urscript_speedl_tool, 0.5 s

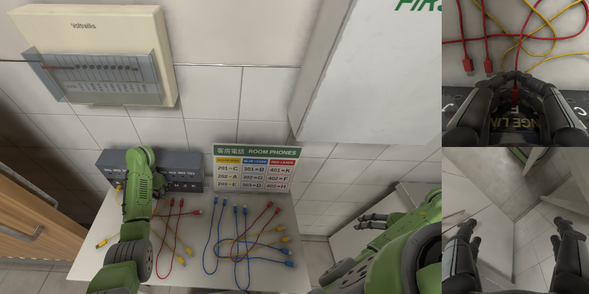R 535 672 190, 0 100 0, -72 0 69, 126, tips 18 -74 147, 18 74 147, -18 74 147, -18 -74 147. L -274 764 402, 0 100 0, -100 0 3, 0, tips 18 4 147, 18 -5 148, -18 -13 146, -18 12 146. Base. Camera 1653, 0 75 66, 100 0 0

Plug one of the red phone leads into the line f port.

speedl(in_tool([0.000, -0.001, 0.000, 0.00, 0.00, 0.00]), a=5) # right
rq_move(0) # right
set_thumb([0.000, 0.000, 0.000]) # right
set_index([0.000, 0.000, 0.000]) # right
set_middle([0.000, 0.000, 0.000]) # right
set_ring([0.000, 0.000, 0.000]) # right
speedl(in_tool([0.002, 0.001, 0.000, 0.00, 0.00, 0.00]), a=5) # left
rq_move(212) # left
set_thumb([0.000, 0.069, 0.025]) # left
set_index([0.000, -0.092, 0.043]) # left
set_middle([0.000, -0.075, 0.037]) # left
set_ring([0.000, 0.076, 0.036]) # left
set_base([0.000, 0.000, 0.000])
